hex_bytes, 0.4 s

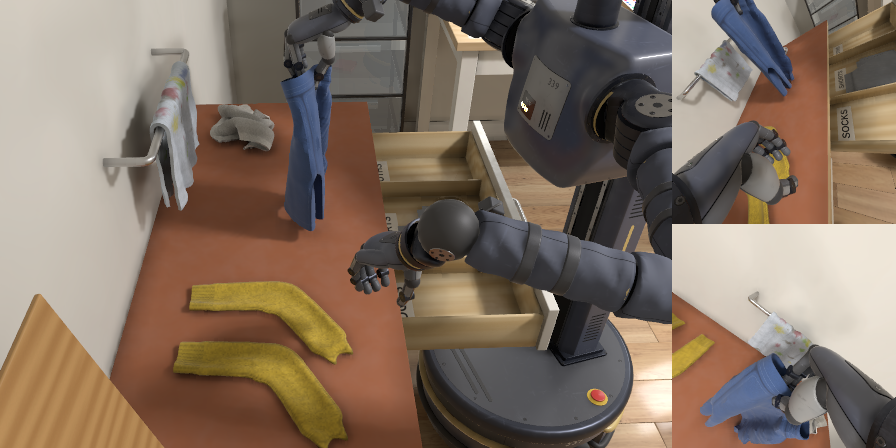R -53 504 1003, -13 99 0, -99 -13 -2, 0, tips 15 31 124, 21 46 124, 5 46 125, -13 47 121, -28 48 110. L 85 681 680, 0 100 1, 59 0 -81, 31, tips 15 -24 124, 21 -69 125, 4 -70 125, -13 -70 122, -28 -72 109. Base. Camera 1550, 0 63 77, 100 0 0

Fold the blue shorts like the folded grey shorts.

8028057FF7EA7FA801FFF800800800800800800800800800800800800800800800800800800800800800AD28008008008008008008008008008008008008008008002D58027F3
